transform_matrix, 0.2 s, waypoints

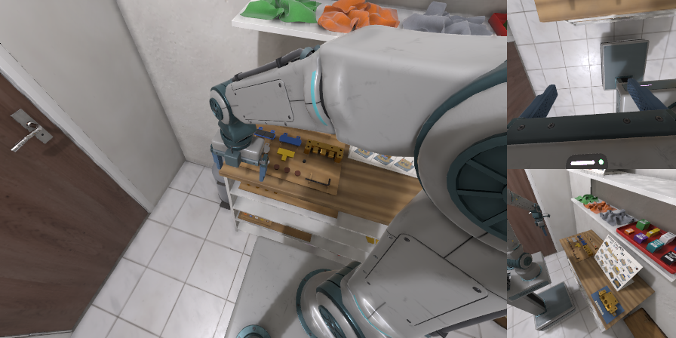R 272 306 263, 0 0 -100, 0 -100 0, 110. Base. Head 19 56. Camera -14 173 729, 53 18 -83, 32 -95 0
matrix: 1.000 0.001 0.004 0.272 0.001 -1.000 0.000 0.306 0.004 0.000 -1.000 0.263; gripper: 0.110
base: 0.000 0.000 0.000
head: 0.328 0.977

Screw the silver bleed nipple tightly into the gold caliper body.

matrix: 1.000 0.000 0.000 0.275 0.000 -1.000 0.000 0.307 0.000 0.000 -1.000 0.262
base: 0.038 0.000 -0.001
